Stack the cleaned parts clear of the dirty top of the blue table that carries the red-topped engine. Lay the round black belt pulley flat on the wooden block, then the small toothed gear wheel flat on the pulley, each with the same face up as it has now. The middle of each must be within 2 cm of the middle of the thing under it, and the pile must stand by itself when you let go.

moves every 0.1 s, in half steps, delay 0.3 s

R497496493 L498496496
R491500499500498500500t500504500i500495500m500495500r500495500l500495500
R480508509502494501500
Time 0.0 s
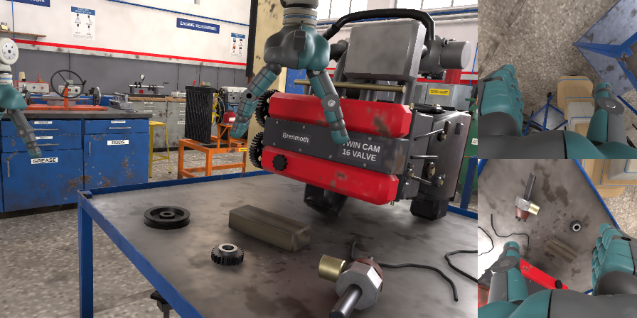C512 R524520427499600499401499513156t500404681i543593684m514593684r486593684l457593684e525458343 L337560517500600500599500487157t500597680i543407683m514407683r486407683l457407683e317509438

R465522523503488499500t500504500
R448534539503482499500t500503500i500496500m500496500r500496500l500496500
R437542551505478499500t500504500i500496500m500496500r500496500l500496500
R431548556509478496500
R430550558512476496500i500499500m500499500r500499500l500499500
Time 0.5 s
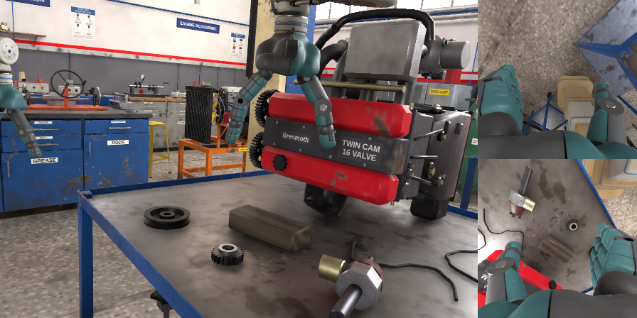C512 R519524431499600500400499507153t500408681i543588684m514588684r486588684l457588684e525468347 L337560517500600500599500487157t500597680i543407683m514407683r486407683l457407683e317509438

R428548557513476494500t500510503i500496501m500496501r500496501l500496501
R428548557515476495500t500501500i500500499m500500499r500500499l500500499
R430548558515474495500t500507502i500497501m500497501r500497501l500497501
R433548557512474496500t500497498i500502499m500502499r500502499l500502499
R432550559511476497500
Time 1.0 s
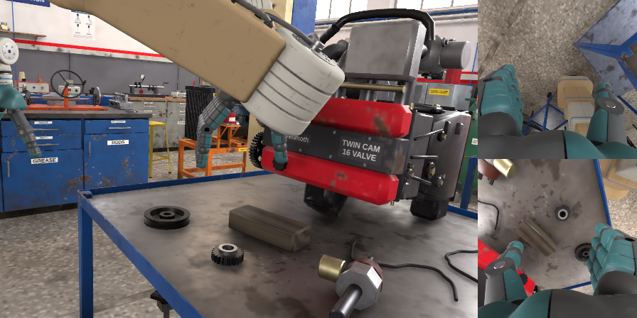C512 R499540449501599511402503482141t500415682i543582684m514582684r486582684l457582684e510506365 L337560517500600500599500487157t500597680i543407683m514407683r486407683l457407683e317509437

R432550559507476500500
R432550559504476500500
R433550560499476502500
R433550560496476502500
R434552558495476504500
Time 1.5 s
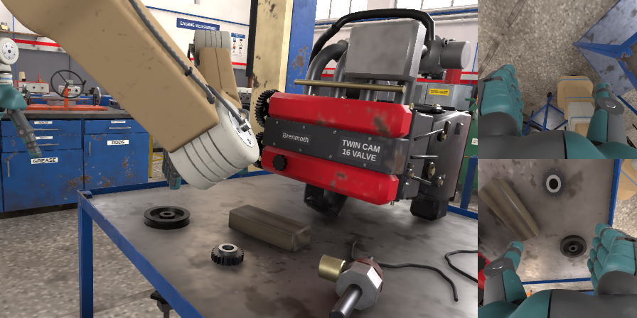C512 R481554466498598518409506460145t500413681i543584683m514584683r486584683l457584683e487525379 L337560517500600500599500487157t500597680i543407683m514407683r486407683l457407683e317509437

R435554557493476503500
R442554554493478503500
R449550546496482502500
R465542530499488502500
R482532515500494500500
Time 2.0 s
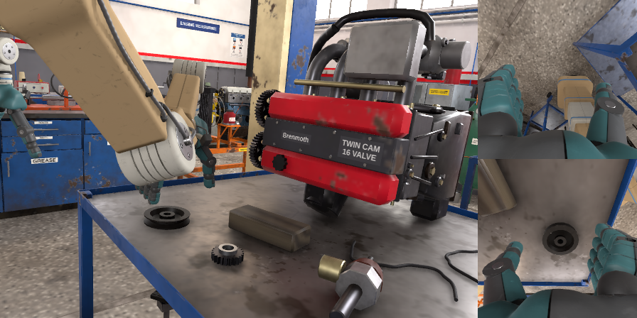C512 R465567481492599511419500441146t500413680i543584683m514584683r486584683l457584683e470529392 L337560517500600500599500487157t500597680i543407683m514407683r486407683l457407683e317510437

R493520503
R499506497502500501500 L500496496
R502498497
hold
hold
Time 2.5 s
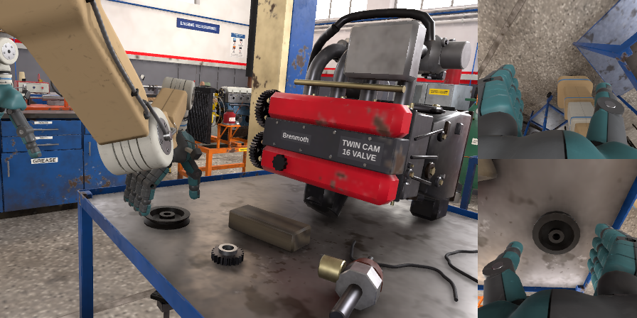C512 R458577488490599508424498435146t500412680i543584683m514584683r486584683l457584683e460528399 L337560517500600500599500487157t500597680i543407683m514407683r486407683l457407683e317510437

hold
hold
R499494495
hold
R500494496
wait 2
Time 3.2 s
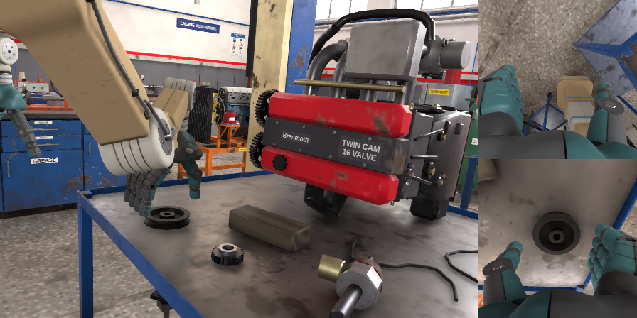C512 R458577488490599509424498435146t500412680i543584683m514584683r486584683l457584683e461528399 L337560517500600500599500487157t500597680i543407683m514407683r486407683l457407683e317510437

Rt500502500i500497500m500497500r500497500l500497500
R499502497t500505500i500494500m500494500r500494500l500494500
R498506499
R498508499t500504500
R498506499t500506502i500497501m500497501r500497501l500497501
R499508497t500501500i500499500m500499500r500499500l500499500
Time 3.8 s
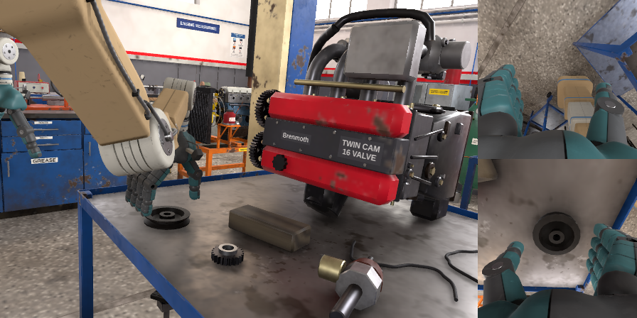C512 R459577488490599509424498435139t500415681i543580683m514580683r486580683l457580683e461528399 L337560517500600500599500487157t500597680i543407683m514407683r486407683l457407683e317510437

R499508497i500501500m500501500r500501500l500501500
R499508497i500501500m500501500r500501500l500501500
R499508497
R499508497
R499506497
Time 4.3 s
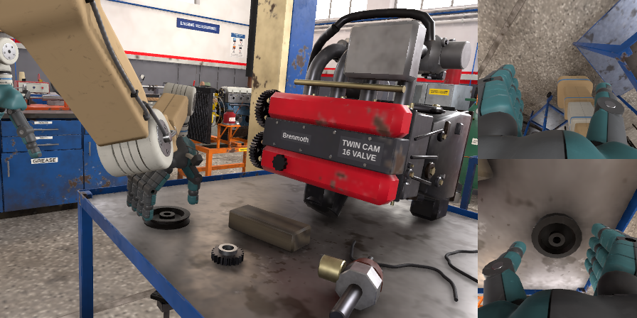C512 R459580488490599509424498435133t500419681i543578684m514578684r486578684l457578684e460528399 L337560517500600500599500487157t500597680i543407683m514407683r486407683l457407683e317510437

R499506497
R498508496
R498508496
R498506499
R498506499
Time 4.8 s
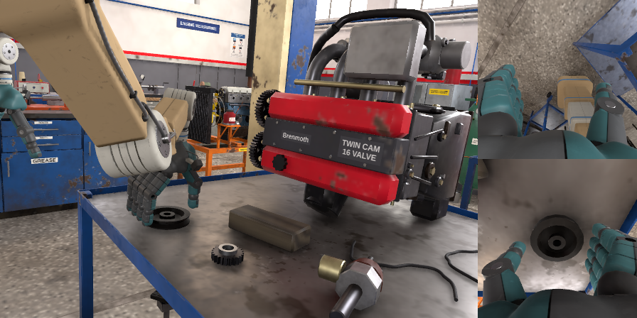C512 R459583488490599509424498435134t500418681i543578684m514578684r486578684l457578684e460529398 L337560517500600500599500487157t500597680i543407683m514407683r486407683l457407683e317510437

R499508497
R500508496
R499506497
R499506497
R499508497
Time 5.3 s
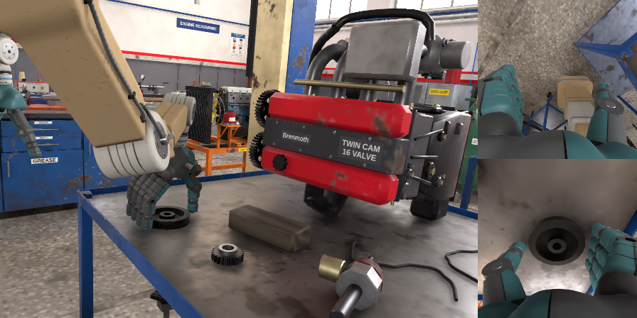C512 R459586488490599508424498435134t500418681i543578684m514578684r486578684l457578684e459529398 L337560517500600500599500487157t500597680i543407683m514407683r486407683l457407683e317510437

R499496497
hold
hold
hold
hold
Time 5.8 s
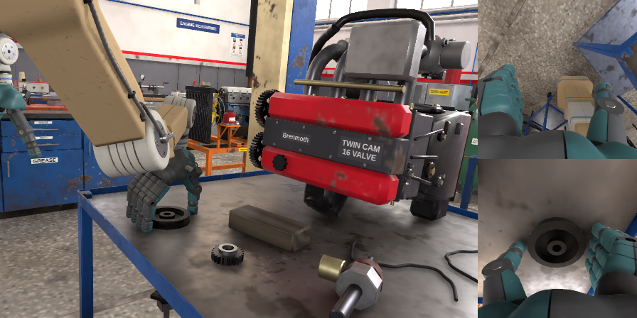C512 R458587488490599508424497435134t500418681i543578684m514578684r486578684l457578684e459529399 L337560517500600500599500487157t500597680i543407683m514407683r486407683l457407683e317509437

hold
R499494497t500501500i500498500m500498500r500498500l500498500
R499490497t500507500i500493500m500493500r500493500l500493500
Rt500511500i500489500m500489500r500489500l500489500
Rt500510500i500489500m500489500r500489500l500489500
Rt500510500i500489500m500489500r500489500l500489500
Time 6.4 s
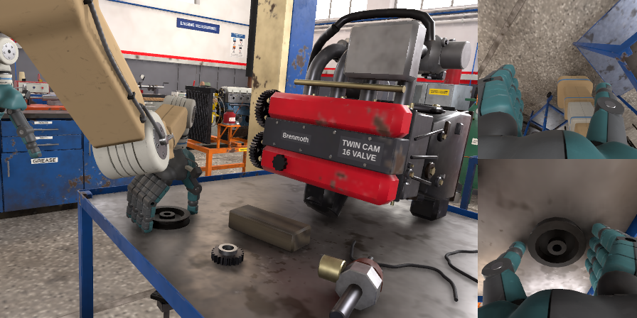C512 R458587488490599509424498435134t500418681i543578684m514578684r486578684l457578684e459529398 L337560517500600500599500487157t500597680i543407683m514407683r486407683l457407683e317510437

Rt500510500i500496500m500496500r500496500l500496500
R500496500t500498500i500495500m500502500r500495500l500495500
hold
hold
R499482497i500495500r500495500l500495500
